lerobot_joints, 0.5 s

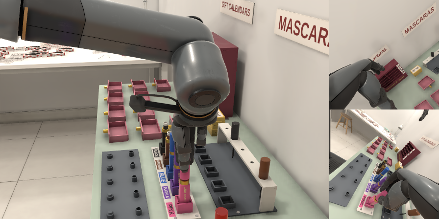R joints 49 80 -61 81 128 -66 -81, 544 -391 114, 0 -1 -100, 17 99 -1, 10, tips 17 34 123, 25 60 124, 6 61 124, -14 43 56. L joints 67 62 -41 127 63 -98 70, 542 113 391, 0 0 -100, -100 0 0, 96, tips 17 13 122, 29 -106 123, 6 -107 125, -18 -107 121. Torso joints 716. Base. Camera 442 -925 448, 11 91 -39, 99 -12 0
{"right_j1.pos": 49.3, "right_j2.pos": 79.8, "right_j3.pos": -60.5, "right_j4.pos": 81.1, "right_j5.pos": 127.8, "right_j6.pos": -66.2, "right_j7.pos": -81.1, "right_grip.pos": 11, "right_thumb_x.pos": 16.5, "right_thumb_y.pos": 33.7, "right_thumb_z.pos": 123.0, "right_index_x.pos": 24.7, "right_index_y.pos": 60.2, "right_index_z.pos": 124.3, "right_middle_x.pos": 5.6, "right_middle_y.pos": 60.6, "right_middle_z.pos": 124.3, "right_ring_x.pos": -13.6, "right_ring_y.pos": 42.8, "right_ring_z.pos": 56.1, "left_j1.pos": 66.6, "left_j2.pos": 61.6, "left_j3.pos": -41.4, "left_j4.pos": 126.6, "left_j5.pos": 62.8, "left_j6.pos": -97.8, "left_j7.pos": 70.0, "left_grip.pos": 100, "left_thumb_x.pos": 16.9, "left_thumb_y.pos": 12.7, "left_thumb_z.pos": 122.0, "left_index_x.pos": 29.1, "left_index_y.pos": -106.0, "left_index_z.pos": 123.5, "left_middle_x.pos": 5.6, "left_middle_y.pos": -106.9, "left_middle_z.pos": 124.6, "left_ring_x.pos": -18.0, "left_ring_y.pos": -107.0, "left_ring_z.pos": 121.0, "t1.pos": 715.7, "forward.pos": 0.0, "left.pos": 0.0, "turn_left.pos": 0.0}

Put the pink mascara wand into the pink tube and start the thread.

{"right_j1.pos": 50.3, "right_j2.pos": 94.3, "right_j3.pos": -73.8, "right_j4.pos": 105.9, "right_j5.pos": 107.3, "right_j6.pos": -27.8, "right_j7.pos": -22.6, "right_grip.pos": 0, "right_thumb_x.pos": 17.8, "right_thumb_y.pos": 45.2, "right_thumb_z.pos": 119.7, "right_index_x.pos": 23.8, "right_index_y.pos": 53.9, "right_index_z.pos": 122.4, "right_middle_x.pos": 5.6, "right_middle_y.pos": 55.4, "right_middle_z.pos": 122.3, "right_ring_x.pos": -13.4, "right_ring_y.pos": 42.0, "right_ring_z.pos": 56.9, "left_j1.pos": 66.8, "left_j2.pos": 61.4, "left_j3.pos": -41.6, "left_j4.pos": 126.4, "left_j5.pos": 62.7, "left_j6.pos": -97.9, "left_j7.pos": 70.0, "left_grip.pos": 100, "left_thumb_x.pos": 16.9, "left_thumb_y.pos": 12.7, "left_thumb_z.pos": 122.0, "left_index_x.pos": 29.1, "left_index_y.pos": -106.0, "left_index_z.pos": 123.5, "left_middle_x.pos": 5.6, "left_middle_y.pos": -106.9, "left_middle_z.pos": 124.6, "left_ring_x.pos": -18.0, "left_ring_y.pos": -107.0, "left_ring_z.pos": 121.0, "t1.pos": 715.6, "forward.pos": -0.2, "left.pos": 0.0, "turn_left.pos": 0.0}
